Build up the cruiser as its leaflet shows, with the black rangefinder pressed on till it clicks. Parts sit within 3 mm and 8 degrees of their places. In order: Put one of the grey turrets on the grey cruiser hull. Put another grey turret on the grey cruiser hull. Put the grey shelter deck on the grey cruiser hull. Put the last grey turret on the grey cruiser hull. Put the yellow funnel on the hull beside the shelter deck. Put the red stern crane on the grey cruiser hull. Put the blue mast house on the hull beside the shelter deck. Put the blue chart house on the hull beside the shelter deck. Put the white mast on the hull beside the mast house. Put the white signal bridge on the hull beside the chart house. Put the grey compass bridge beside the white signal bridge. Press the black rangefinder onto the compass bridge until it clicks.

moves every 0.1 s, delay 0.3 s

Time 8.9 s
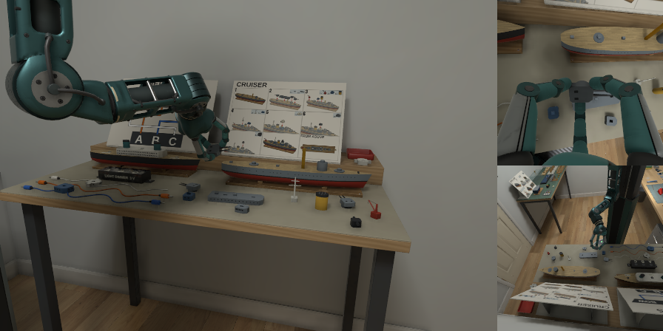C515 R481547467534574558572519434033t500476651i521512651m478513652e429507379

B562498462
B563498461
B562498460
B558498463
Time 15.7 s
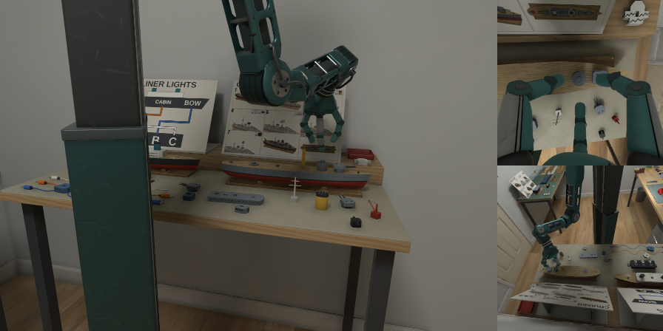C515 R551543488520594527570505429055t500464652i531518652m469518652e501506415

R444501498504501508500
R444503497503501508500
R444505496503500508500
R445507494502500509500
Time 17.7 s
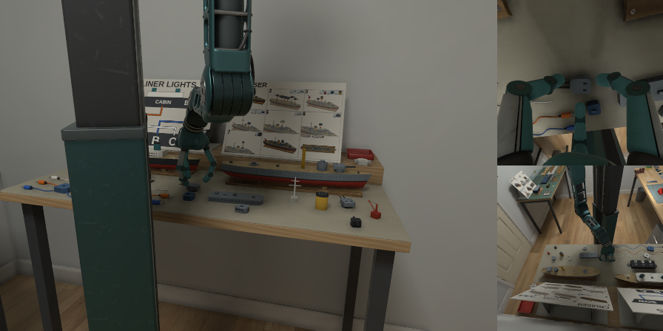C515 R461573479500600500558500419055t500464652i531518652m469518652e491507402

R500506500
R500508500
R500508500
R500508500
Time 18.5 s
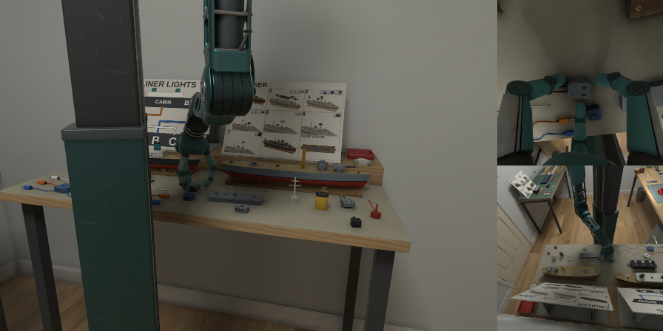C515 R461578479500600500558500419055t500464652i531518652m469518652e491507403

Rt500501500i499500500m501500500
Rt500506500i495497500m505497500
Rt500511500i490494500m510495500
Rt500511500m509495500
Rt500511500i490494500m510494500
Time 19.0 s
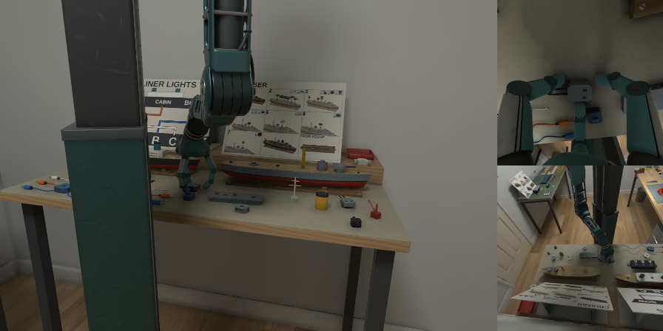C515 R461578479500600500558500419052t500466652i530517652m470517652e491507403

Rt500502500i498499500m502499500
Rt500505497i492495496m508495496
Rt500511494i485491491m515491491
R500499500t500514493i482490490m519489490
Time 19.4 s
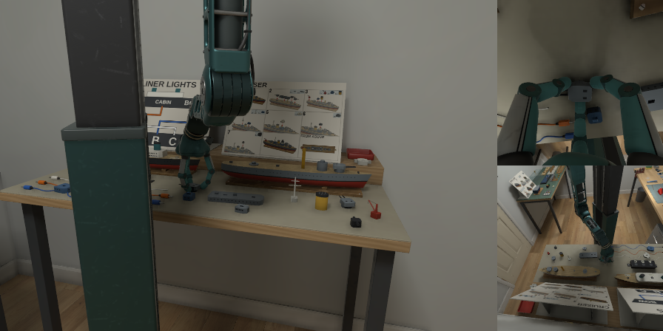C515 R461578479500600501558501419035t500475653i523513653m477513653e491507403

R500490501502500501500t500513494m518490491
R501478501506499502500
R507468509514498504500t500512495
R514464519522497506500
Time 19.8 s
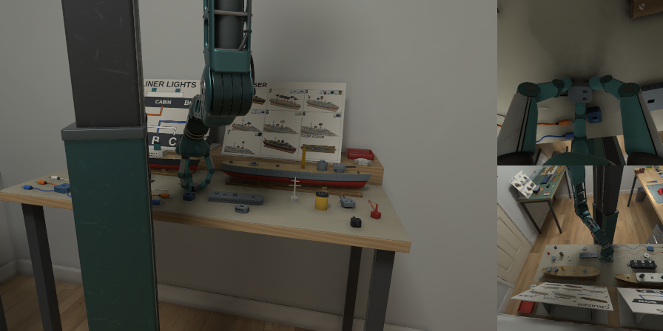C515 R461577479499600501558502419033t500477651i521512651m477513652e491507402

R519469524526496506500
R521478526527497504500
R524483528526498501500
R528486529522498497500
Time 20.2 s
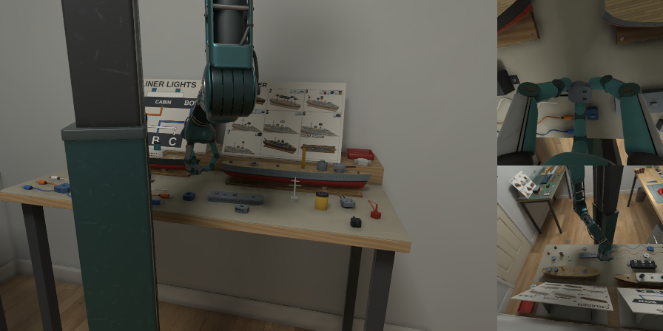C515 R466563486491595529561529426033t500476651i521512651m477513652e493506392

R531488528514498494500
R534490527504498492500
R537492522492498490500
R543495515479497491500
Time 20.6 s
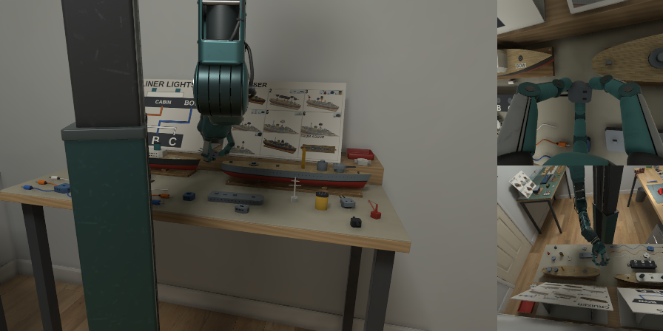C515 R478556499492582556564548440033t500476651i521512651m477513652e489506391

R546499507471497493500
R546504497468497496500
R537508492470498499500
R524512492478498500500
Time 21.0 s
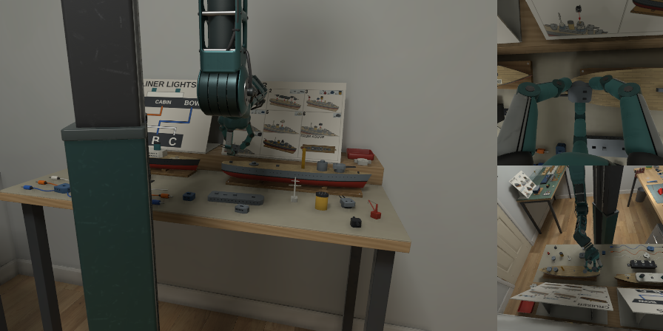C515 R496554505500594534571524434033t500476651i521512651m477513652e492507410

R511511494486498501500
R503506496
Ri483491492
hold
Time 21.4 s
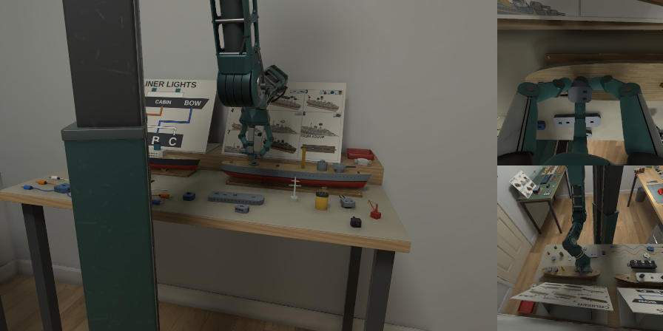C515 R507559502500600501574501432033t500476651i521512651m477513652e498504426

hold
R500502502499500499500
R500503502
R500503502
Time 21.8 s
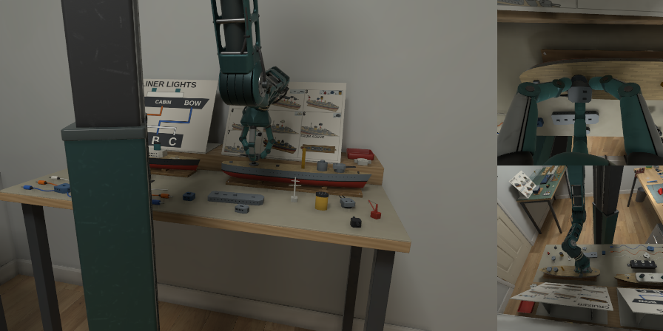C515 R507559501500600500574501432033t500476651i521512651m477513652e498504427

R500503501i483492492
R500503500
R500504499i483492492
R500504499i483492492
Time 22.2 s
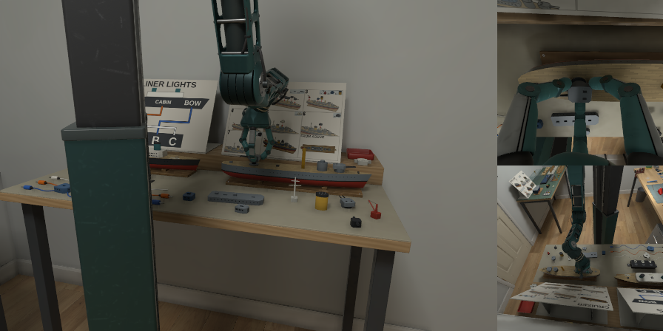C515 R507561502500600499574499432033t500476651i521512651m477513652e498503428

R500505500i483492492
Ri483492492
R500501500i483492492
Ri483492492
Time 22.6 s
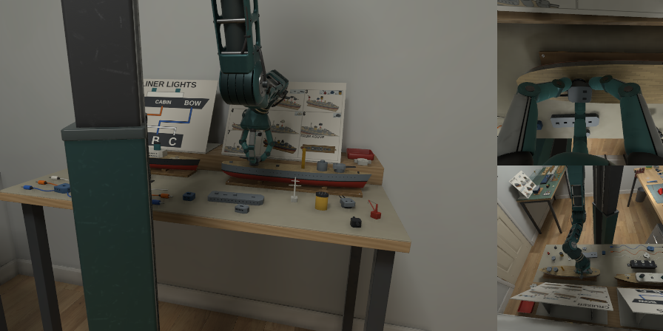C515 R507562502500600499574499432033t500476651i521512651m478513652e498504428

Ri483492492
Rt500509497i487494495m514492494
Rt500503499i495498498m505497498
Rt500499500i501500500m499500500
Rt500499500
Rt500498500i501501500m499501500
Rt500498500i502501500m498501500
Rt500494500i505503500m495503500
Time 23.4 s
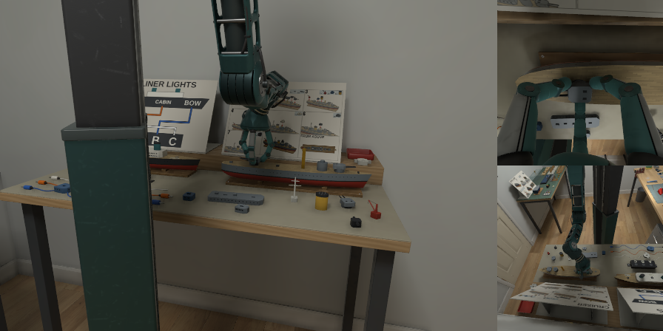C515 R507562502500600499574499432037t500474652i523513652m476514652e498504428

Rt500489500i509505500m491505500
Ri508505500m493504500
Rt500494500
hold
hold
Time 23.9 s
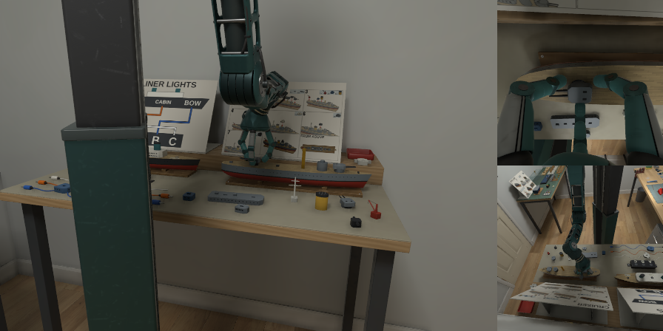C515 R507563502500600499574499432055t500464652i531518652m468518652e498504428

R500498500
R500487500502500500500
R499478497505500499500
R492484482512499498500
R485496467520499497500
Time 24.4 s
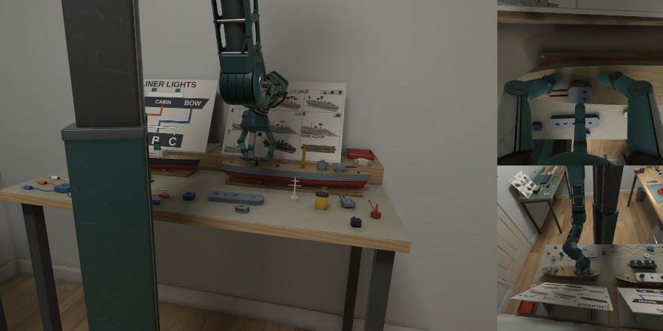C515 R507562502500600500574499432060t500462652i533519652m467519652e498504427

R483505460525499497500
R485509461526499497500
R488510465520499498500
R490511468510499499500
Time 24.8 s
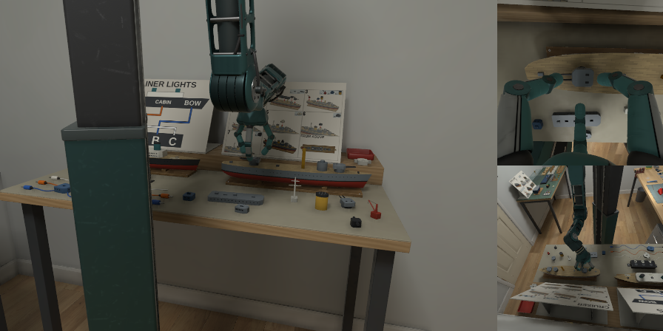C515 R503557493503598522575512435060t500462652i533519652m467519652e490507403

R490512470497499501500
R489514470487499502500
R490515470478499503500
R491514471472499503500
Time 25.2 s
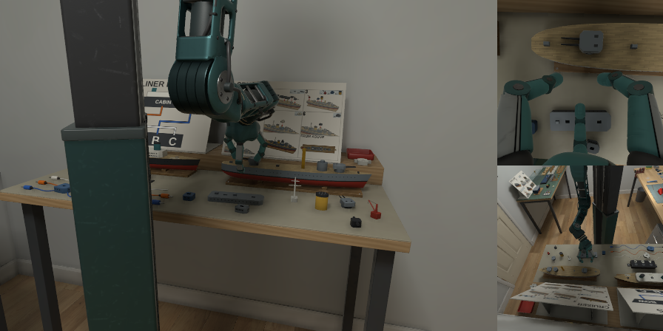C515 R498561479505590543576525440060t500462652i533519652m467519652e480504384

R494514479475500502500
R496514488483500501500
R498509494491500500500
hold
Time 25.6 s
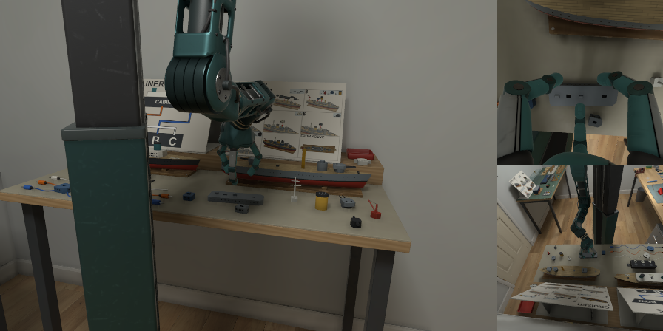C515 R494567465501599512576507436060t500462652i533519652m467519652e484505387

hold
hold
R500504500t500493500i506503500m494503500
R500508501t500488500i511506500m490506500
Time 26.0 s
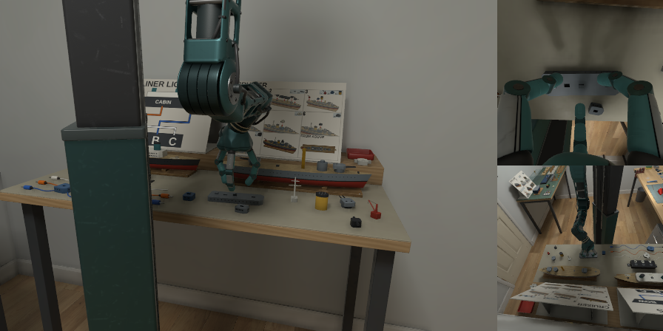C515 R493570463501600500576500435060t500462652i533519652m467519652e485505389

R500510501t500487500i512507500m488507500
R500510500
R500511500
R500512500500500501500
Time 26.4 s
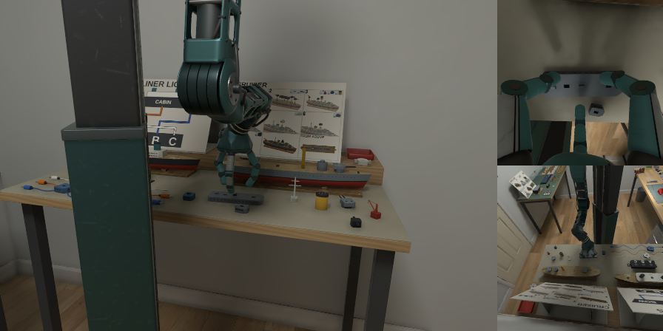C515 R493572463501600500576500435076t500453652i540523652m460523652e485505389

R500511500
R500508500
R500504500
hold
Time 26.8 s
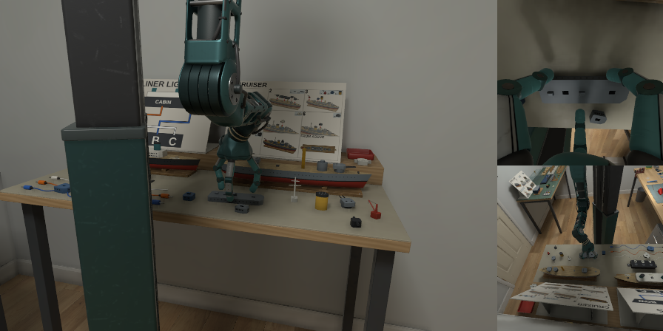C515 R493577463500600500576500435089t500448652i546526652m454526652e485506390

hold
Rt500503500i497498500m503498500
Rt500509500i492496500m508496500
Rt500512500i489494500m511494500
Rt500512500i490494500m510494500
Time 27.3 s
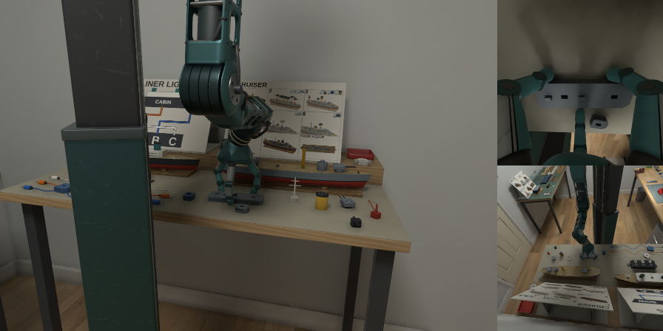C515 R493579463500600500576501435089t500448652i546526652m454526652e485506390

Rt500511500i490494500m510494500
Rt500499500i497498500m501499500
Rt500505498i492495498m512493497
Rt500513496i483491494m522487493
